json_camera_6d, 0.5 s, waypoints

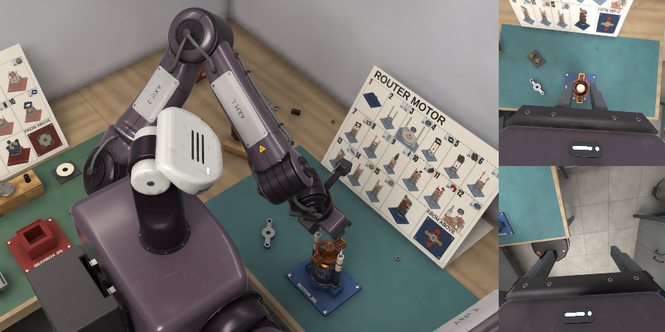R 410 346 932, 0 66 75, 59 61 -53, 110. L 171 123 1284, 35 38 85, 62 58 -52, 30. Base. Camera 1269, 0 -66 -75
{"right": {"position": [0.410, 0.346, 0.932], "rotation": [0.810, -0.442, 0.386, 0.587, 0.611, -0.532], "gripper": 0.110}, "left": {"position": [0.171, 0.123, 1.284], "rotation": [0.697, -0.716, 0.033, 0.624, 0.583, -0.521], "gripper": 0.030}, "base": [0.000, 0.000, 0.000]}

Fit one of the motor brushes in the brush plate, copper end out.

{"right": {"position": [0.409, 0.348, 0.930], "rotation": [0.810, -0.443, 0.385, 0.587, 0.611, -0.531], "gripper": 0.110}, "left": {"position": [0.170, 0.124, 1.283], "rotation": [0.697, -0.717, 0.032, 0.624, 0.583, -0.521], "gripper": 0.030}, "base": [0.019, 0.015, -0.057]}
